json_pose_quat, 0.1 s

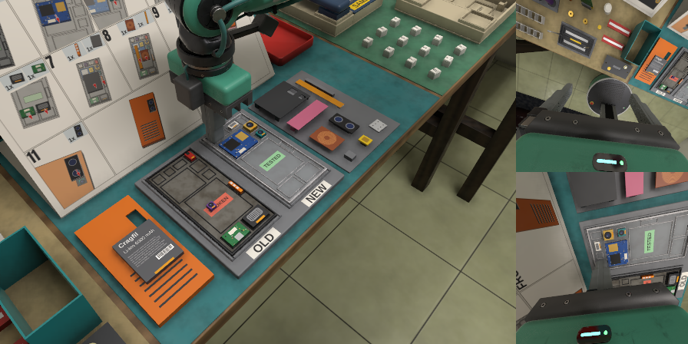R 577 -227 30, -1 0 -100, -97 24 1, 0. L 499 183 234, 0 0 -100, 0 -100 0, 110. Camera 306 128 467, 31 -56 -77, -87 -49 1
{"right": {"position": [0.577, -0.227, 0.030], "rotation": [0.002, 0.618, -0.786, -0.003], "gripper": 0.000}, "left": {"position": [0.499, 0.183, 0.234], "rotation": [0.001, -1.000, 0.000, 0.001], "gripper": 0.110}}

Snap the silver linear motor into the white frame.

{}
